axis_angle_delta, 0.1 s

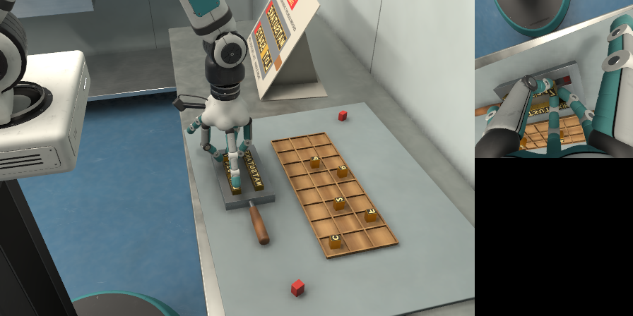R 436 67 56, -4 -1 -100, 94 33 -5, 15, tips 0 -16 147, 109 -35 132, 9 12 146, -10 14 148, -108 -35 133. Base. Camera 345 -717 656, 11 78 -61, 98 -17 -4

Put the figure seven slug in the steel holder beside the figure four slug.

position: 0.1 -0.1 -0.7; rotation: -0.24 -0.66 -0.71 0.1; gripper: 1.1; thumb: 0.0 0.3 -0.1; index: 0.0 0.0 -0.1; middle: 0.0 0.0 0.0; ring: 0.2 -0.3 -0.2; little: 0.0 0.0 0.0
base: 0.0 0.0 0.0
